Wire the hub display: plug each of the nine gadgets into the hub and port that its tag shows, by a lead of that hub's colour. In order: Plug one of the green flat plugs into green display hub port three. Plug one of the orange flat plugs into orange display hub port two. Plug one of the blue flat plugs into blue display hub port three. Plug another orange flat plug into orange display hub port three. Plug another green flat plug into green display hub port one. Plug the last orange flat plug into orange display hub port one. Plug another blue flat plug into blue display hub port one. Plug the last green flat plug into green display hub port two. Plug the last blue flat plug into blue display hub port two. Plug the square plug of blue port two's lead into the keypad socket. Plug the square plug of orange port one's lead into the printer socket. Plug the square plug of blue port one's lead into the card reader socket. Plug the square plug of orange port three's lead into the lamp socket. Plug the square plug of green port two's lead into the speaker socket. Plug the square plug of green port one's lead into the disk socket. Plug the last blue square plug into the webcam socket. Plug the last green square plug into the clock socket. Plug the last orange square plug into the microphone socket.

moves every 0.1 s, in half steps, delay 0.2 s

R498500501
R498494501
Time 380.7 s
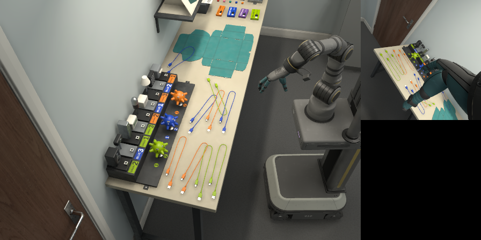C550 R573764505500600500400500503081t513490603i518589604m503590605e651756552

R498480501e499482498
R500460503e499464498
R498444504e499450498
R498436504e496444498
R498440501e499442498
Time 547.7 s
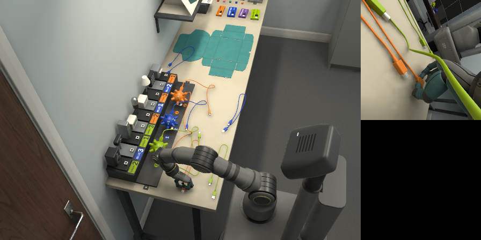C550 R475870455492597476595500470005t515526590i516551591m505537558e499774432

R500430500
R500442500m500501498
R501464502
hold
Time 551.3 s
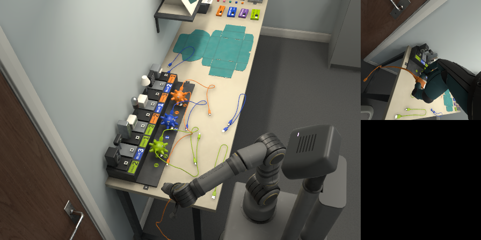C550 R469801410516597519422500563005t515526591i515550592m505537552e554742419

R502438472500438500500t501509496i502491495
R500460483500462500500t501510495i502490494
R499478491t501511495i502489494
R499492498500492500500i502488493
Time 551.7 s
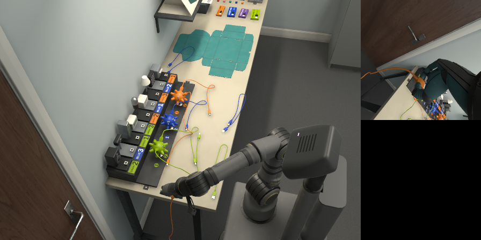C550 R469789404506597525402500522006t515526591i515550592m505537552e563743424

R498496501
Rt501510496i502490495
Rt500506497i501493496
Rt500505498i501494497
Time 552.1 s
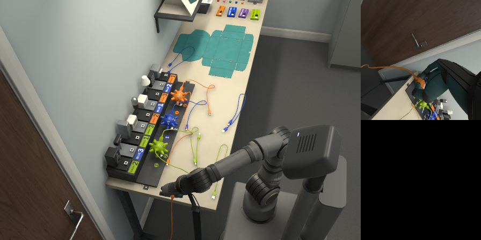C550 R469786403503597525401500513006t515526591i515550591m505537552e564744425

hold
hold
hold
R498500501
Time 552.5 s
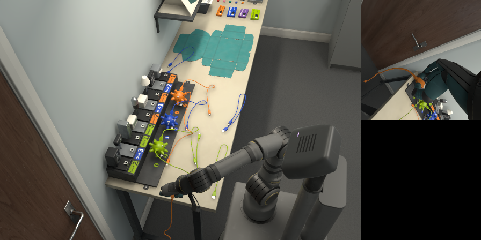C550 R469786403503597525401500513006t515526591i515550591m505537552e564744425

R498502501
hold
hold
hold
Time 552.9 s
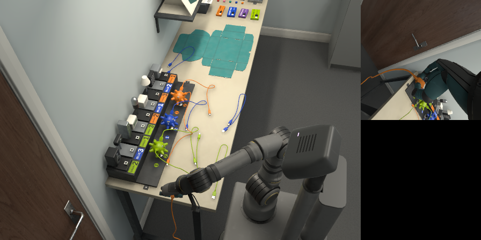C550 R469786402503597525401500513006t515526591i515550591m505537552e564744425

hold
hold
hold
hold
